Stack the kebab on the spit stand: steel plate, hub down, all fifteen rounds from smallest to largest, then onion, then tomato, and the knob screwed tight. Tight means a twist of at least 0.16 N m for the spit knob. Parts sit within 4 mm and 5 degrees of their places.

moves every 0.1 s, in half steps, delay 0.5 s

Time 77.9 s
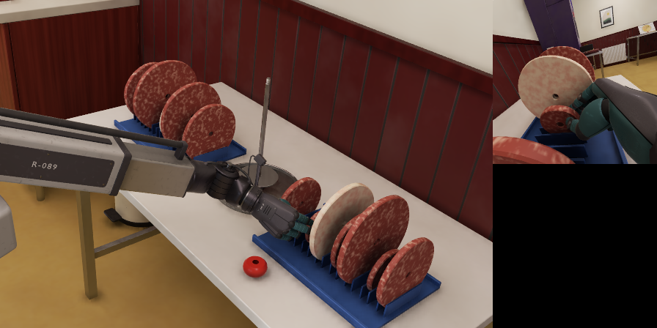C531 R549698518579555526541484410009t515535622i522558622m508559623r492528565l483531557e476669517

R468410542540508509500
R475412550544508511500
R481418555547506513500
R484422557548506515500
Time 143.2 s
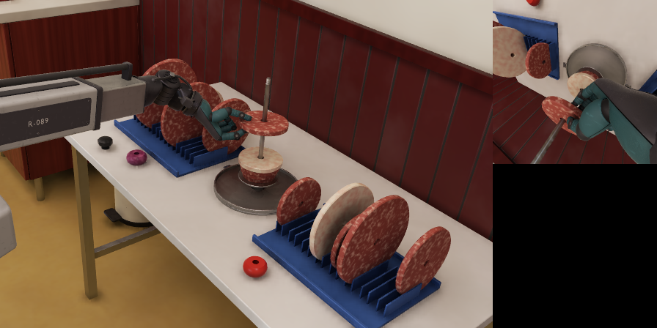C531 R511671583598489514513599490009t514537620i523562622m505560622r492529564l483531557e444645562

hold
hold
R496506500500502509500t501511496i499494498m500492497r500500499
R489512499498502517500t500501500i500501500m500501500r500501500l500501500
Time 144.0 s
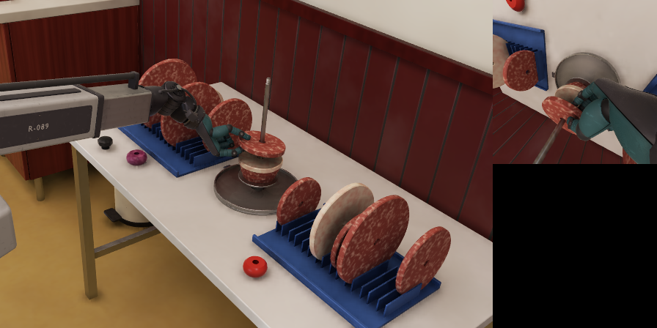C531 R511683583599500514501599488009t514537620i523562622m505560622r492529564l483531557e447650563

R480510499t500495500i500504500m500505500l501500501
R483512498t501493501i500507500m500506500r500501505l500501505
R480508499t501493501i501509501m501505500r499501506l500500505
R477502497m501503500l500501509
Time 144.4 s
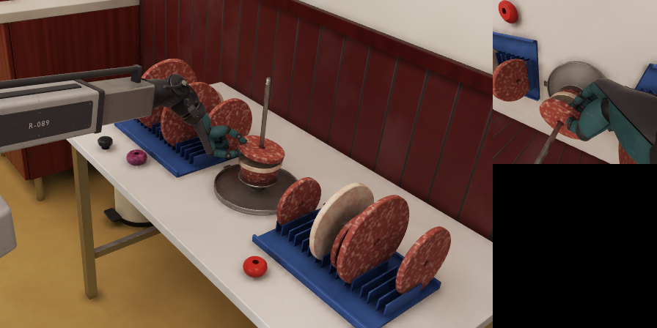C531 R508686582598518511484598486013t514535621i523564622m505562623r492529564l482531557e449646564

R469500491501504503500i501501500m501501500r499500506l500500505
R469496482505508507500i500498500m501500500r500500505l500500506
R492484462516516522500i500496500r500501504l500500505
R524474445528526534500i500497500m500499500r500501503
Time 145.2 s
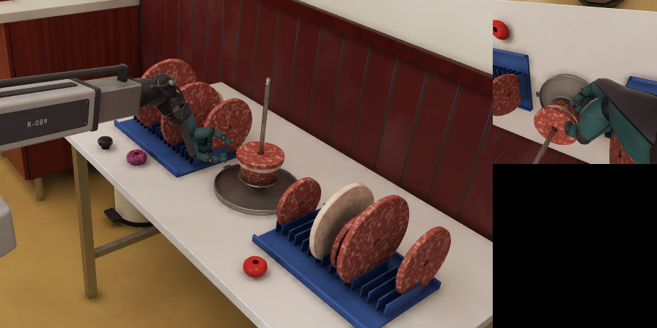C531 R497687579597524508477597489029t514527622i524572623m506569623r492529575l482531566e441645562

R576484435536536536500l500501501
R577484436536536536500
R578486434537538537500
R577488436536536536500
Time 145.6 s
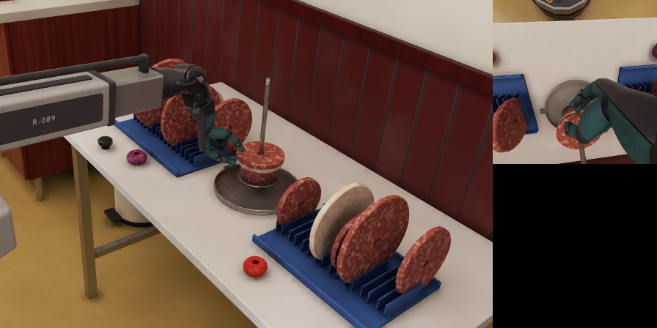C531 R505683567589546497455588515027t514527622i524569623m506569623r492531577l482531569e457633550

R572490442533532532500
R564492449528528528500
R548494464523520521500
R533498474515514514500
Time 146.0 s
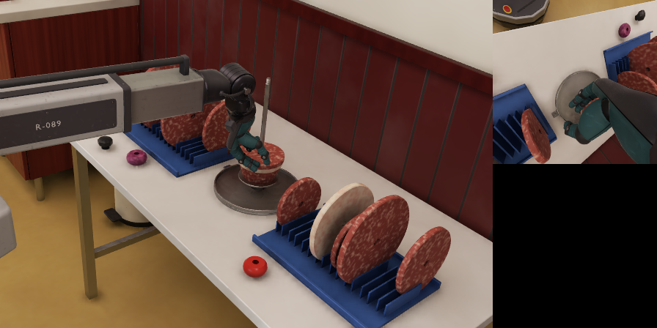C531 R522680552568573491442561554027t515527622i524569623m506568623r492531578l482532570e481625533

R517500488507508508500
R506500496
hold
hold
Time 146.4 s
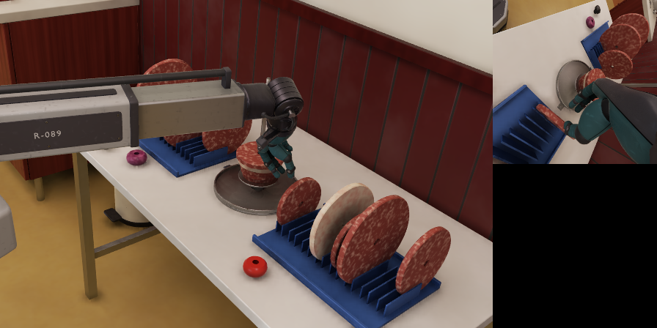C531 R534678541550587495445536576027t515527622i524569623m506568623r492531578l482532570e504623515

hold
hold
R498500504
hold
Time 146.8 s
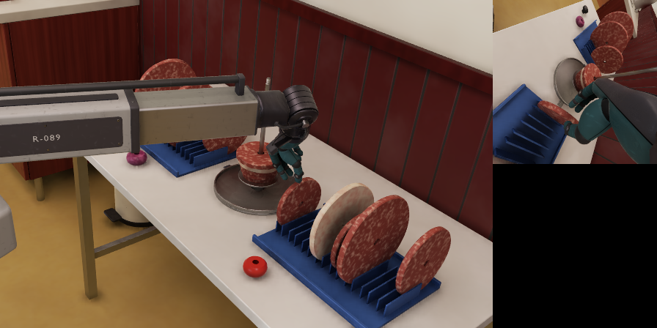C531 R538678538543590499448526582027t515527622i524569623m506568623r492531578l482532570e510624509

R498500504
hold
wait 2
R507518504
R514534507
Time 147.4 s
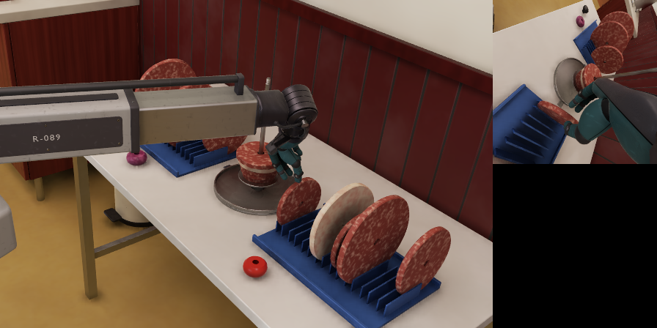C531 R538678538543590499448526582027t515527622i524569623m506568623r492531578l482532570e510624509

R515544510
R512542511
R511536510
R507526508
R504514504
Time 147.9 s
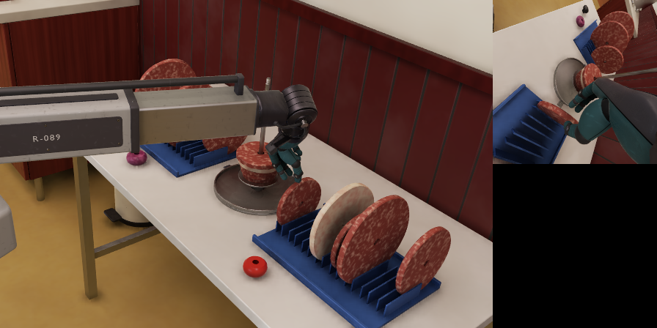C531 R538679538543590499448526582027t515527622i524569623m506568623r492531578l482532570e510625509

R501504503
hold
hold
Rt500502500i500496500m500497500
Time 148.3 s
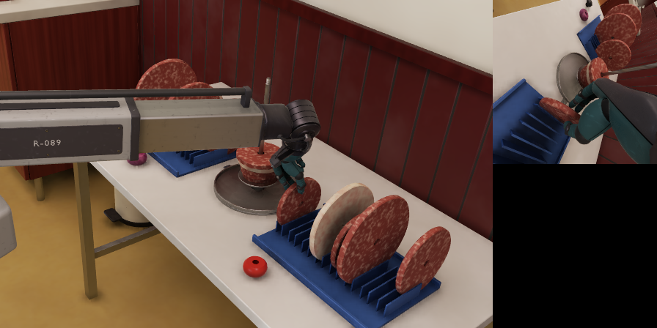C531 R541688540543590499448526581027t515527622i524569623m506568623r492531578l482532570e513632511

Rt500504500i500495500m500496500
Ri500494500m500496500
Rt500504500i500494499m500496500
Rt500503500i500495499m500496500
Rt500503500i500496499m500496500
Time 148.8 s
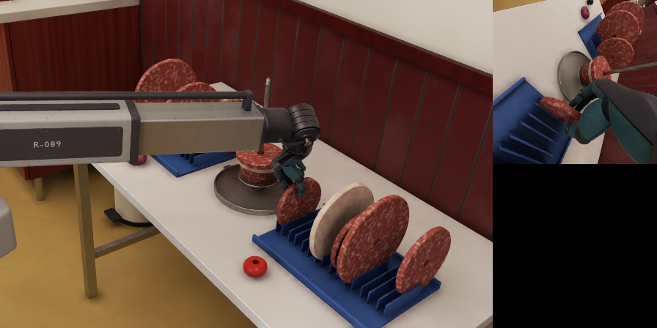C531 R542690540543590499448526581027t515527622i524569623m506568623r492531578l482532570e514634511

Rt500504500i500503500m500496500
Rt500499500m500496500
Rt500504498i499500500m500498499r500500499
Rt502517494i499493499m500492496r500499496l501500498
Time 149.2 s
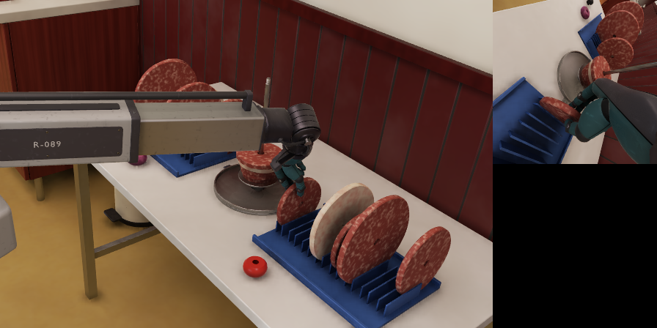C531 R542690540543590499448526581016t515531622i524562623m506563623r492531578l482532570e514634511

Rt503529487i498486496m499487493l502499496
Rt504530486i498486496m499484492r500499496
Ri498485495m499483491r500499496l502499496
Rr500499496l501499496
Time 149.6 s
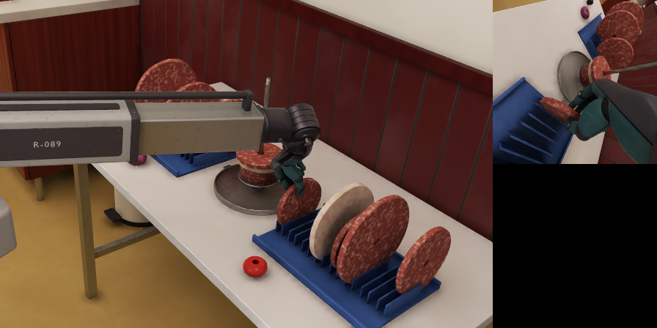C531 R542690540543590499448526581015t515532622i524563622m506560623r492531578l482532570e514634511

Rm497483492r500499496l501499496
Rt502529485i497487496r500499496l501499496
Rr500499496l501500496
R500498500502500501500r500499496
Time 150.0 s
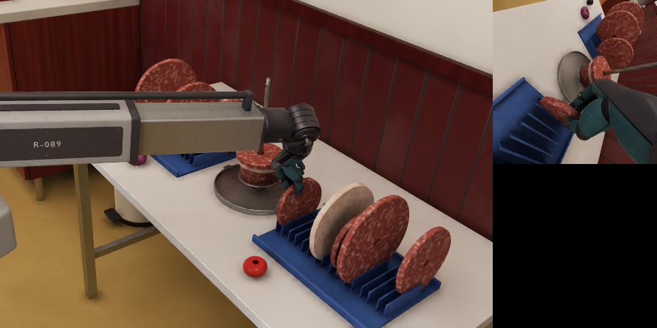C531 R542690540543590499448526581009t516536621i523560622m507560622r492530575l483531566e514634511

R499492497504498502500r500499496
R496482494510494507500i498486495r500499496l500500498
R492468489518492514500
R488458485519492516500
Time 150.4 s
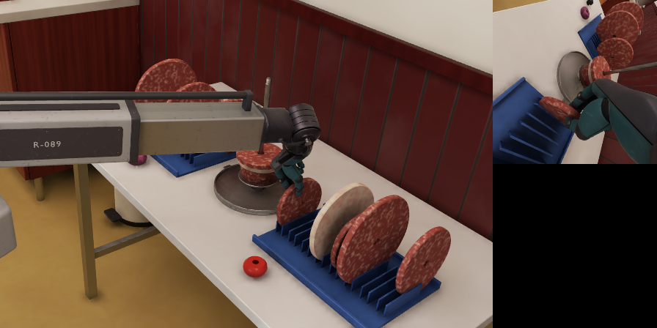C531 R542690540543590499448526581009t516535621i524560622m507560623r492529570l484530561e514634511

R483452485514494512500
R479442489504496502500t504526486i497485495m499482490r500501498l500501500
R470426498494496490500
R465422511484496478500
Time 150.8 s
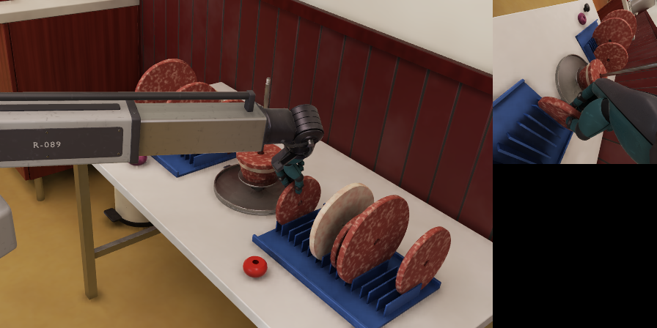C531 R541687540539592505445519581009t515536621i524560622m506560623r492528567l483530558e515633509

R466428528476494468500
R469438538472492461500
R471444544472492459500t503526487m495481490r499500498
R473448545472494459500
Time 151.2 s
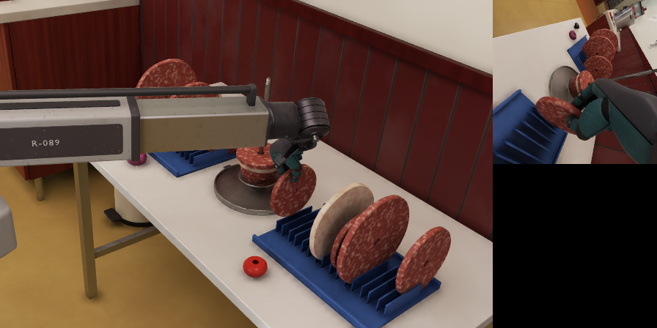C531 R537676537535593513441511580008t516537620i524561622m509560623r492528565l483531557e516626503

R475448545470494458500
R476448544469492460500i498483495m503486492
R476450544471492460500
R475452545472492459500t499527487m504488494
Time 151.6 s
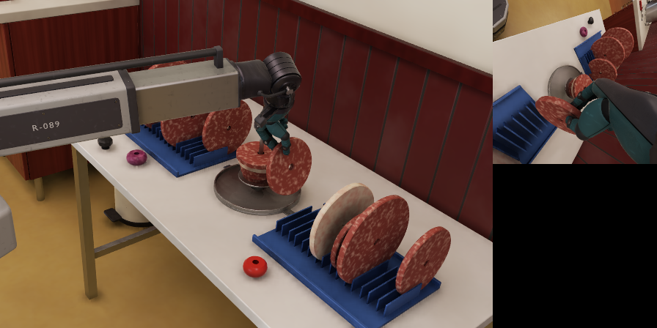C531 R531662542555583500443538573008t517537620i524561622m510560623r492529565l483531557e500611512

R476452548472490459500
R476452546472490459500
R476454548470490458500
R475458550470490458500
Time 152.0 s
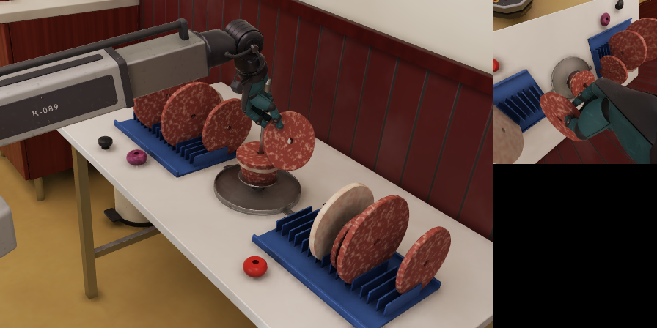C531 R526650550577562488455567559008t519536621i524562623m502557621r492528564l483531556e483603528

R473462554469490460500
R471468557469490460500t499528486i497485495m500485492
R468478562468490461500
R468488562471490465500
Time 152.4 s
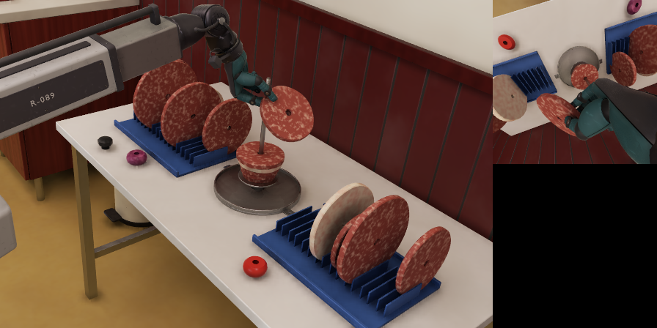C531 R522639560593534484475588540008t518536621i525560622m505558622r492528564l483531556e467600542

R470494559473490469500
R477498545479492476500
R485500530486494484500
R494500517492496489500
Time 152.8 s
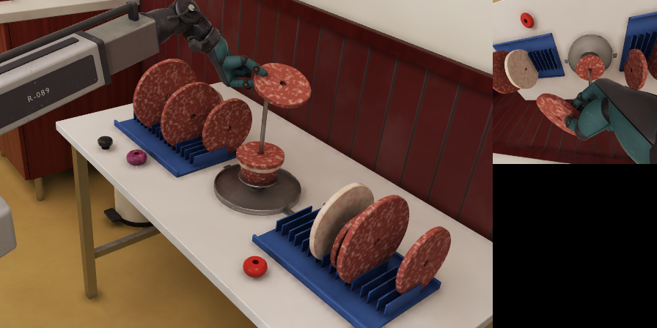C531 R516630571599502487500598519008t518535621i525560622m506558622r492528564l483531556e453604555

R498500508t498528486m498486493
R500500504
R499500502498500499500
hold
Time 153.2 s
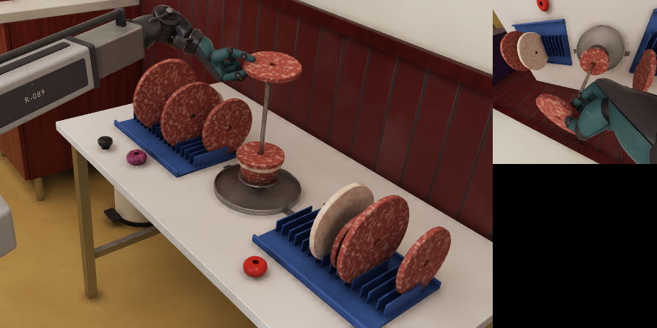C531 R510628583598481495519598502008t518535621i525560622m507558622r492528564l483531556e443612566

hold
R503500499
hold
hold
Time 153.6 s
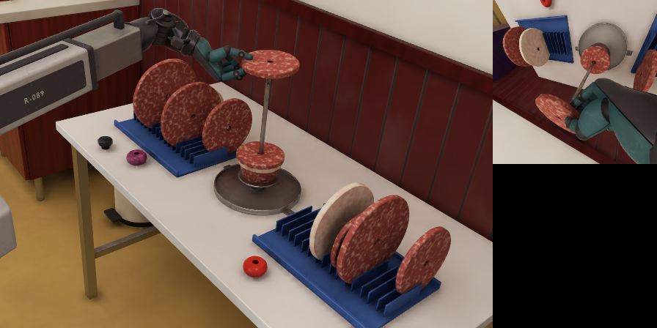C531 R509628585597478497522597500008t517535621i525560622m507558622r492528564l483531556e441614568

R504500497
hold
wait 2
R501510507497500501500
R502520514496500504500
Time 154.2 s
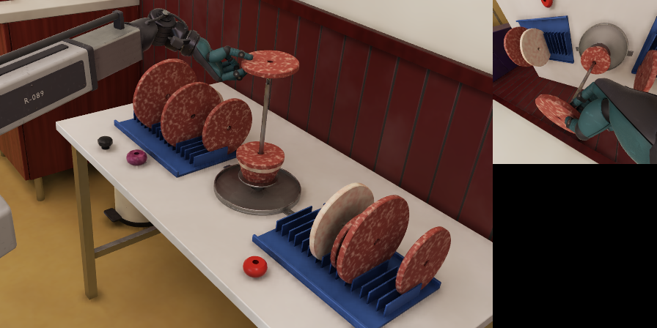C531 R509628584597477497523597499009t517535621i525559622m507558622r492528564l483531556e441614568

R501524516495500506500
R501522512495500506500
R502522505
R503522504
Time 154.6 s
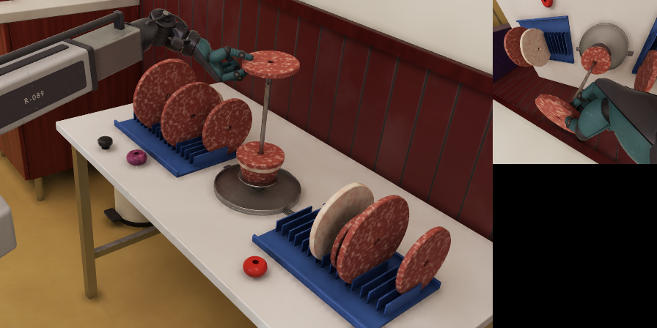C531 R509629584597477497523597499008t517535621i525559622m507559622r492528564l483531556e441614568

R502522501
R502522501
R500522500
R500524500
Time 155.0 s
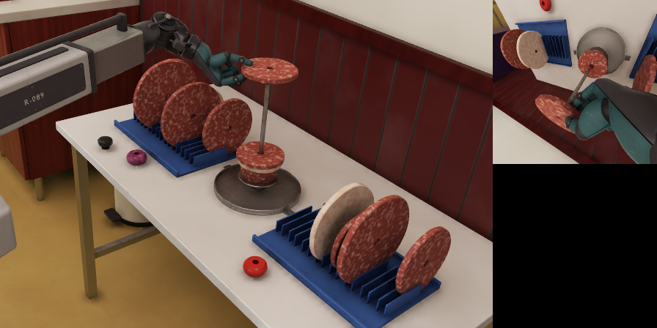C531 R509633587598481497519598496009t517535621i525559622m507559622r492528564l483531556e442616571

R501540498
R503562499
R502582501
R502592501
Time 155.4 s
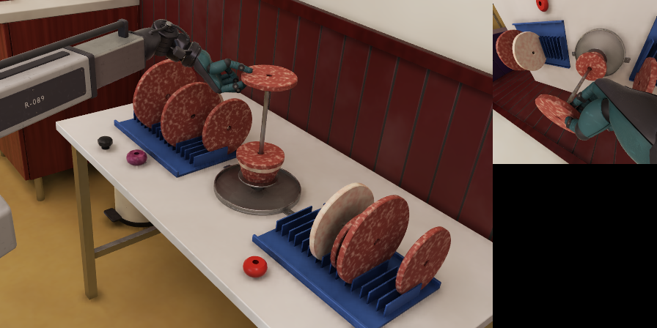C531 R509639587598481498518598495009t517535621i525559622m507559622r492528564l483531556e442620572

R502596501500500504500
R500596500502502510500
R501584498501502516500
R501568498500500522500
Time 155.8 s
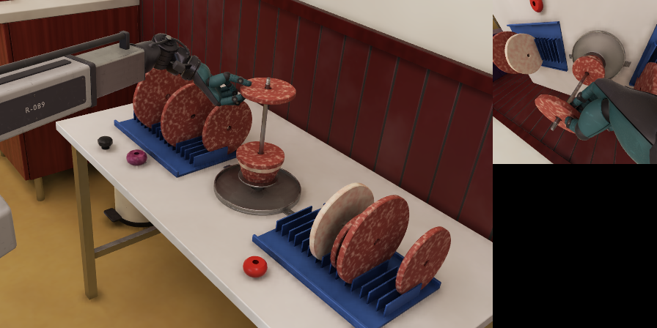C531 R509647587598481498519598495009t517535621i525559622m507559622r492528564l483531556e442628572

R502550501502500519500
R502536501501500512500t498527486i496485495
R503518499
R503506499
